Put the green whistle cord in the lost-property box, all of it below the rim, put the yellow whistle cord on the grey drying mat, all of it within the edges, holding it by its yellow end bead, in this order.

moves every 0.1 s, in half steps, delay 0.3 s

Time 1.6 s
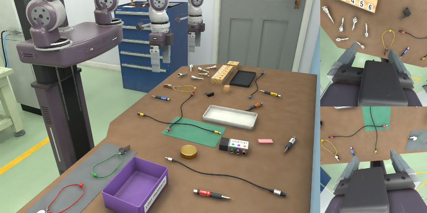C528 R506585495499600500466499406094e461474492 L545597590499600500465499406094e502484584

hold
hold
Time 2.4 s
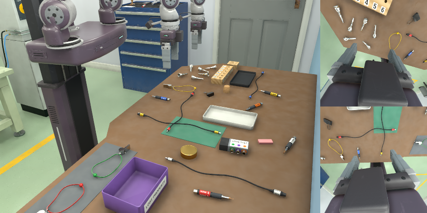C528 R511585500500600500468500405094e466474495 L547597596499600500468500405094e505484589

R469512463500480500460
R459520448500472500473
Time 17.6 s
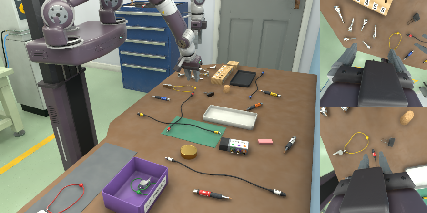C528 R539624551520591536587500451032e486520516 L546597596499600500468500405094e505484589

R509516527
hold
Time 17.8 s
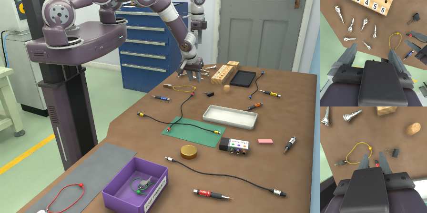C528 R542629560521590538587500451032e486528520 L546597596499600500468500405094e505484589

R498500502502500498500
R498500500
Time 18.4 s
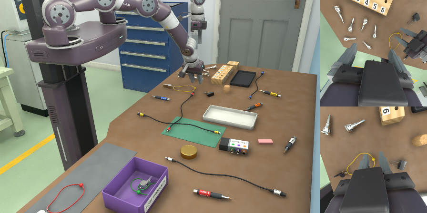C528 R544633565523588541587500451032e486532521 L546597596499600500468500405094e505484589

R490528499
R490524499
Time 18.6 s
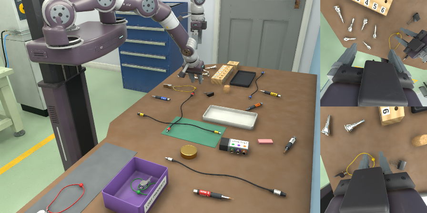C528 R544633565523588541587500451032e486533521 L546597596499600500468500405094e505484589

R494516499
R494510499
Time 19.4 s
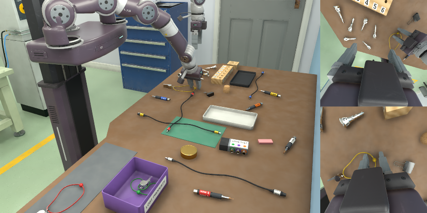C528 R543641565523588541587500451032e486539522 L546597596499600500468500405094e505484589

R496498498
hold
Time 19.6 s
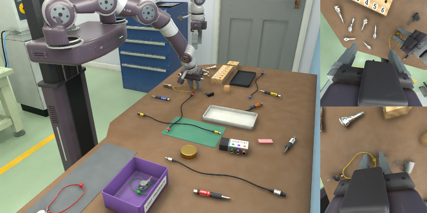C528 R543641565523588541587500451032e486539522 L546597596499600500468500405094e505484589

hold
hold
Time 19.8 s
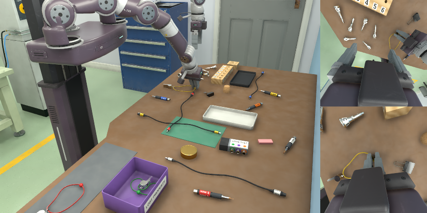C528 R543641566523588541587500451010e486539521 L546597596499600500468500405094e505484589

hold
hold
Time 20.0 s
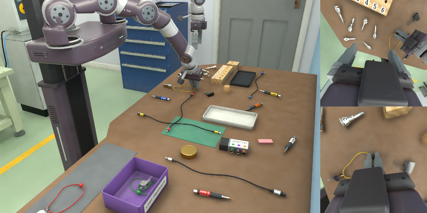C528 R543641565523588541587500451010e486539521 L546597596499600500468500405094e505484589

R496496498
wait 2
R496498498
hold
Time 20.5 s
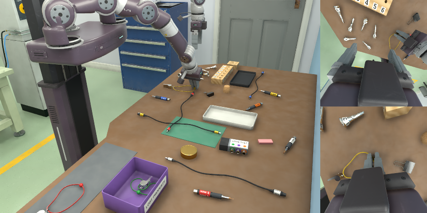C528 R542640565523588541587500451010e486539521 L546597596499600500468500405094e505484589

R496494500
R488478501
R480458502
R467438505498502500500
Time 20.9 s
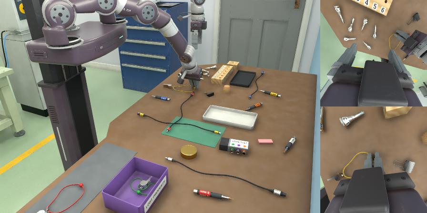C528 R542640565523588541587500451010e486539521 L546597596499600500468500405094e505484589

R453430509498506502500
R443436510495514508500
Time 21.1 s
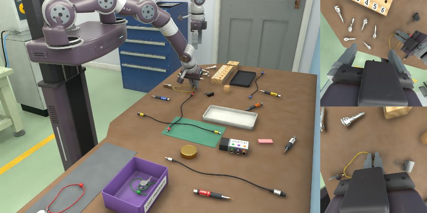C528 R541638565523588542587500451010e485534522 L546597596499600500468500405094e505484589

R435446512493524513500
R428452513492530515500
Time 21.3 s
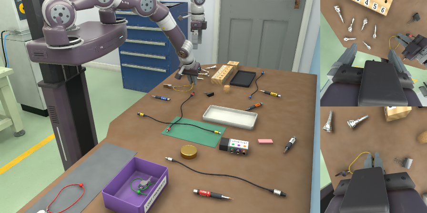C528 R538631566524588541586500450010e482525523 L546597596499600500468500405094e505484589

R426456513492532515500
R429456511493532513500
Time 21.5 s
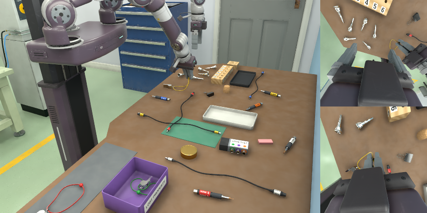C528 R532624567524590538583501444010e479516526 L546597596499600500468500405094e505484589

R433456512493530513500
R445456511493528513500
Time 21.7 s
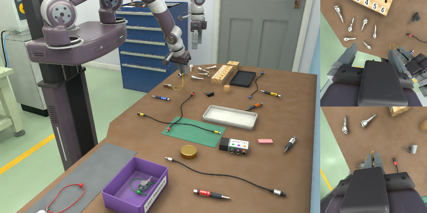C528 R525620569523592532576504435010e476508530 L546597596499600500468500405094e505484589

R459458506493526513500
R476458502493526513500
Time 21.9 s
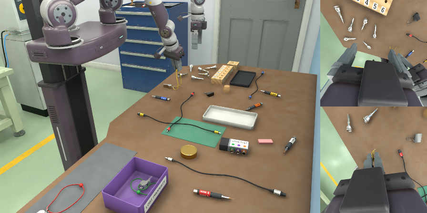C528 R517615570522594527567505426010e473501533 L546597596499600500468500405094e505484589

R486458499493528513500
R492458499493530513500
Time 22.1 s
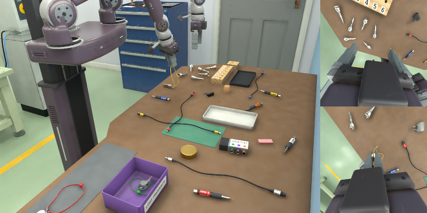C528 R512610571520595522559506420010e471496535 L546597596499600500468500405094e505484589

R494456497493530511500
R498454498493528511500
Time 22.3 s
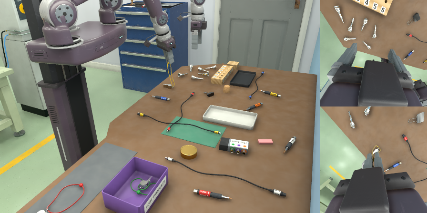C528 R511607571518596519553506415010e470494535 L546597596499600500468500405094e505484589

R498456498493528511500
R498452498497526508500
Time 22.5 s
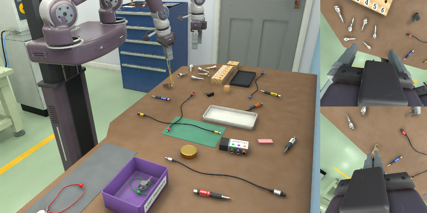C528 R510602571515598513540506409010e467491535 L546597596499600500468500405094e505484589

R498442498504522502500
R496426498510522497500
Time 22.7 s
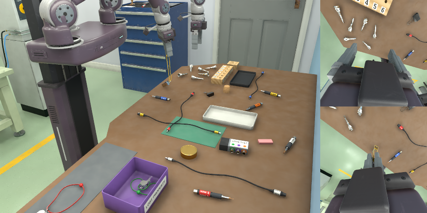C528 R510598571513599510533506406010e467490534 L546597596499600500468500405094e505484589

R496414496515524491500
R498420496513522489500
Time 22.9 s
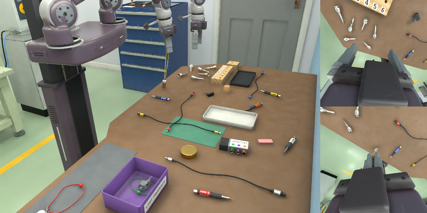C528 R510592571511599508521506402010e465486533 L546597596499600500468500405094e505484589

R498436498511518493500
R498464500506510497500
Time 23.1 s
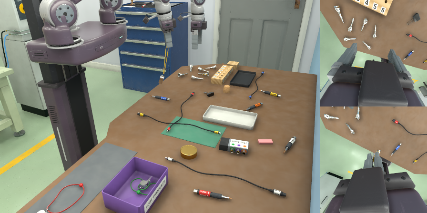C528 R510586571512599511515509402010e463483531 L546597596499600500468500405094e505484589

R498486500502504498500
hold
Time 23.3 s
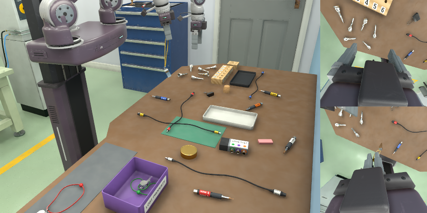C528 R510575570518597515506514401010e457475526 L546597596499600500468500405094e505484589

hold
hold
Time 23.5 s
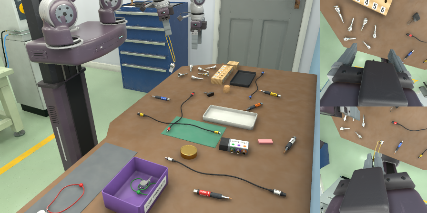C528 R510572570520597516503516401010e457474526 L546597596499600500468500405094e505484589

R493500487500506500500
R488500475500514502500
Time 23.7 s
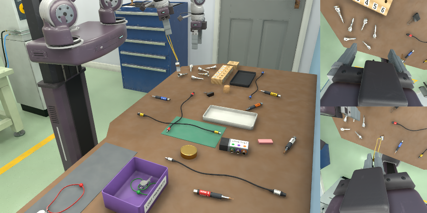C528 R510572571520597516502516401010e457474526 L546597596499600500468500405094e505484589

R484500460
R481498452500506502500
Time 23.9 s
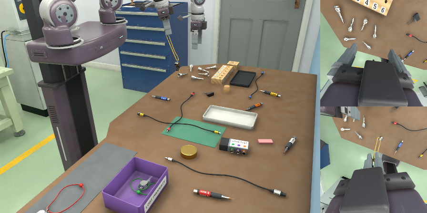C528 R510572570520597516502516401010e456473525 L546597596499600500468500405094e505484589

R474500437500514504500
R469500425499526506500
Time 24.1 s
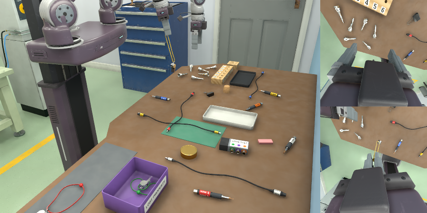C528 R509573567520597515496516401010e456472524 L546597596499600500468500405094e505484589

R464500412499534506500
R461502402499536506500
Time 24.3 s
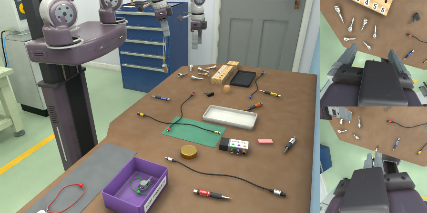C528 R507573562520597515494517402010e454469520 L546597596499600500468500405094e505484589

R460502398499536506500
R458502395499534508500
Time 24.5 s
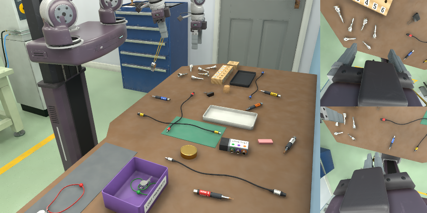C528 R504573553519597513483517403010e452466516 L546597596499600500468500405094e505484589

R458502395499534508500
R458502397499536508500
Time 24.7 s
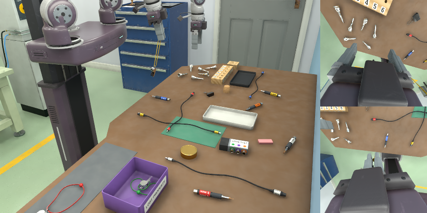C528 R500573542519598511470517406010e450463511 L546597596499600500468500405094e505484589

R458502397499536508500
R458502395499536508500
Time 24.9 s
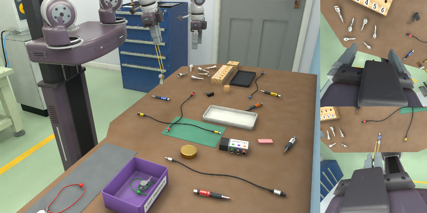C528 R496574531518598509458516411010e448461506 L546597596499600500468500405094e505484589

R458502395497534508500
R458502395497534508500
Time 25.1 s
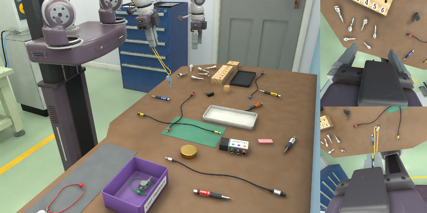C528 R492574521516598508446515417010e446459501 L546597596499600500468500405094e505484589

R458502395497536506500
R458502395497536506500
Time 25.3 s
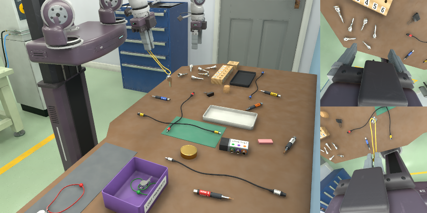C528 R488574510514599506436514425010e443458496 L546597596499600500468500405094e505484589

R456504395497536508500
R458502395497536508500
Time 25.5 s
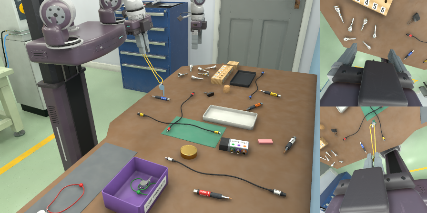C528 R483575499512599505426512434010e441457492 L546597596499600500468500405094e505484589

R458502395497534508500
R456504395499534508500
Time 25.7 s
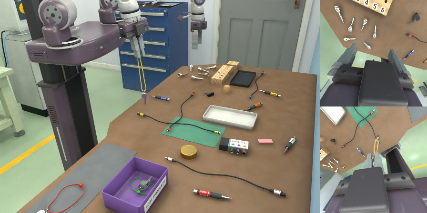C528 R479575488511599503418511444010e440457487 L546597596499600500468500405094e505484589

R458506395499536508500
R458508397497536510500
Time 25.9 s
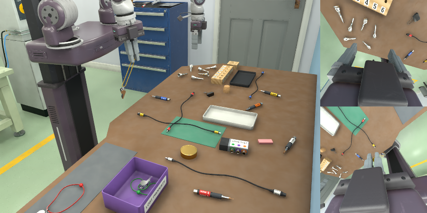C528 R475575477509600502411509455010e438457483 L546597596499600500468500405094e505484589

R459514402497534510500
R463520410497532508500
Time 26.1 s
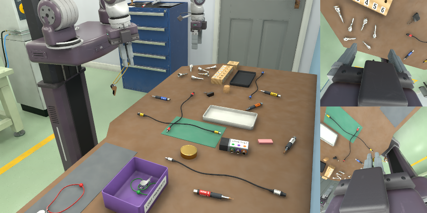C528 R471576466507600502406507467010e438457477 L546597596499600500468500405094e505484589

R466530420497526506500
R471540431498518504500
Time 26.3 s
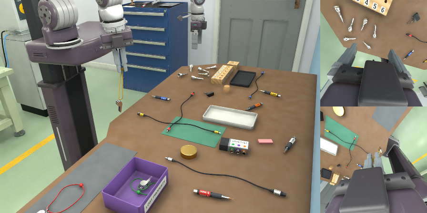C528 R468576458505600502403505476010e438458475 L546597596499600500468500405094e505484589

R475544443
R480546454498502502500
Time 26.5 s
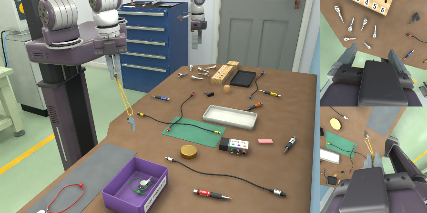C528 R464578448502600502401502488010e439460469 L546597596499600500468500405094e505484589

R485548464
R488550475
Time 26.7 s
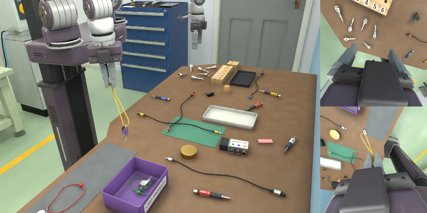C528 R461584439501600501400501496010e441464459 L546597596499600500468500405094e505484589

R492546483
R493540487498500500500
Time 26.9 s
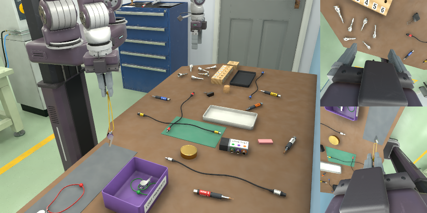C528 R459589435500600501400500496010e443468453 L546597596499600500468500405094e505484589

R493534487
R491528489
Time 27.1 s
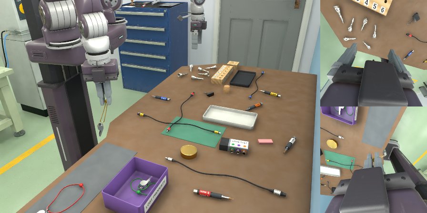C528 R458595432500600501400500496010e445472449 L546597596499600500468500405094e505484589

R491526487
R489524485
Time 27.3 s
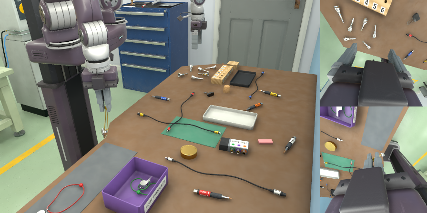C528 R458599431500600501400500496010e446475446 L546597596499600500468500405094e505484589

R484524476
R481524466
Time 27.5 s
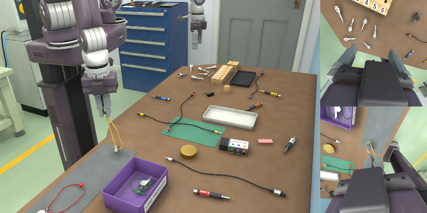C528 R457602430500600500400500496010e446478443 L546597596499600500468500405094e505484589

R476524459
R472524453
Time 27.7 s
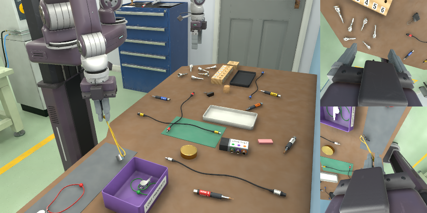C528 R456605428500600500400500496010e446480440 L546597596499600500468500405094e505484589

R465522442
R462522434
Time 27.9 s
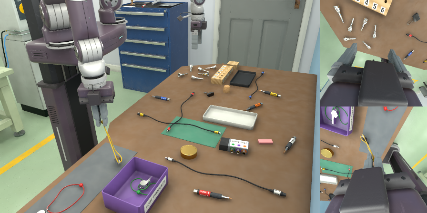C528 R454608424500600501400500496010e444483436 L546597596499600500468500405094e505484589

R460528432
R464534438
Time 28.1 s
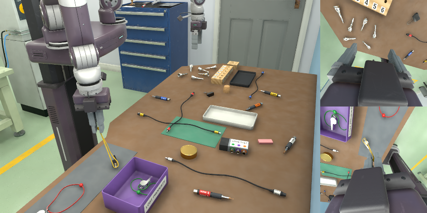C528 R451610418500600501400500496010e441487432 L546597596499600500468500405094e505484589

R472538455
R483542472
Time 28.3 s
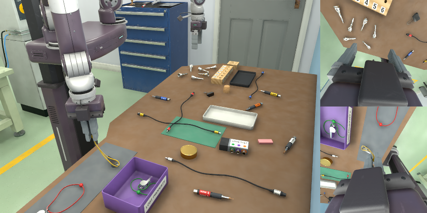C528 R448612413500600501400500496010e439488430 L546597596499600500468500405094e505484589

R490546483
R495544489
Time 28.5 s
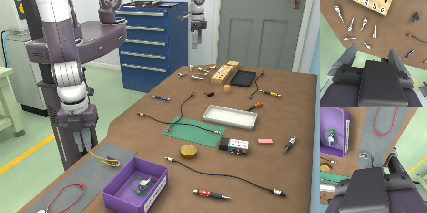C528 R444617404500600501400500496010e435495424 L546597595499600500468500405094e505484589

R500540502
R505534515
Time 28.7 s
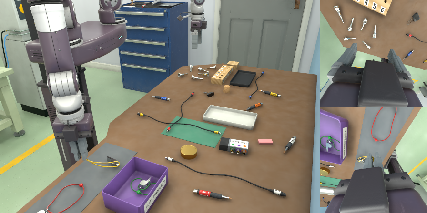C528 R442622402500600501400500496010e435500422 L546597595499600500468500405094e505484589

R508528519
R508522519
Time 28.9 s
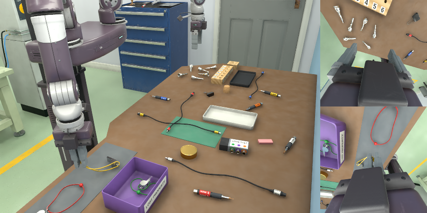C528 R442627401500600501400500496010e435504420 L546597595499600500468500405094e505484589

R503510510
hold
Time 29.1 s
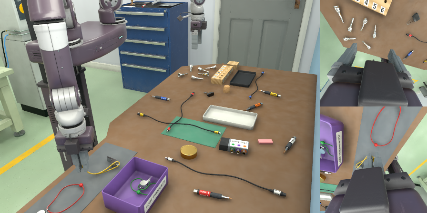C528 R442631402500600501400500496010e437507420 L546597595499600500468500405094e505484589

R498498502
hold
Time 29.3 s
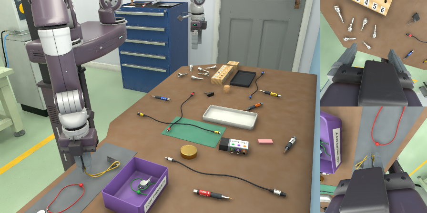C528 R443633404500600500400500496010e438508419 L546597595499600500468500405094e505484589

hold
hold
